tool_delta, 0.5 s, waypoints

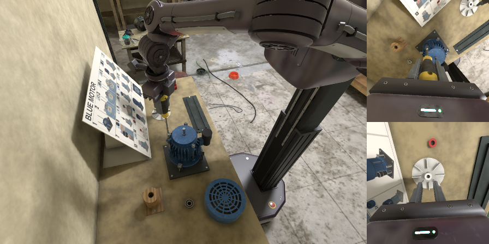R -158 736 794, 0 100 0, 97 0 23, 26. L -84 456 474, 0 100 2, 52 -2 85, 33. Base. Camera 821, -2 75 66, 100 3 0

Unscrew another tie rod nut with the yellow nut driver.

R500500501500500500500 L498504500499497635467 B500500500
